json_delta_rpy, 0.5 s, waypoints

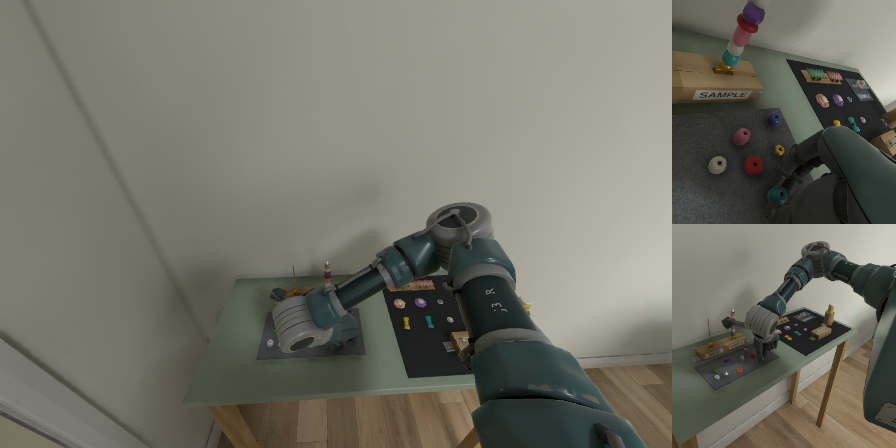R 435 -158 25, -1 -1 -100, 35 -94 1, 11, tips 15 34 125, 23 61 126, 6 60 126, -10 41 60, -22 40 55. Base. Camera 137 -37 573, 79 -32 -53, -38 -93 0

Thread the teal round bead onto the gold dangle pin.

{"arm": {"position": {"x": 47.2, "y": 14.9, "z": 66.8}, "rotation": {"roll": 0.0, "pitch": -0.4, "yaw": 0.5}, "grip": 0.00, "thumb": {"thumb_x": 0.4, "thumb_y": 5.6, "thumb_z": -1.9}, "index": {"index_x": -0.2, "index_y": -2.5, "index_z": -0.8}, "middle": {"middle_x": -0.2, "middle_y": -3.2, "middle_z": -1.6}, "ring": {"ring_x": -0.1, "ring_y": 0.2, "ring_z": -0.7}, "little": {"little_x": 0.2, "little_y": 0.3, "little_z": -0.6}}, "base": {"forward": -0.3, "left": 0.3, "turn_left": 0.0}}
